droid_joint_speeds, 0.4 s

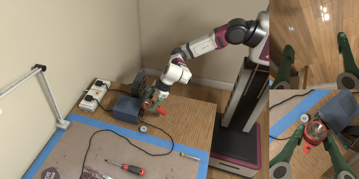R joints 7 58 113 35 -103 -111, 404 -523 922, 22 -40 -89, -81 -58 6, 41. L joints 53 6 63 11 -113 13, 562 211 873, 0 0 -100, 0 100 0, 100. Torso joints 731. Camera 1013 -307 1703, -62 -30 -72, -36 93 -8

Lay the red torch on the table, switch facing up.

[-0.16, 0.21, -0.14, 0.84, 0.12, 0.03, 0.68, 0.00, 0.00, 0.00, 0.00, 0.00, 0.00, 0.00, 0.000]
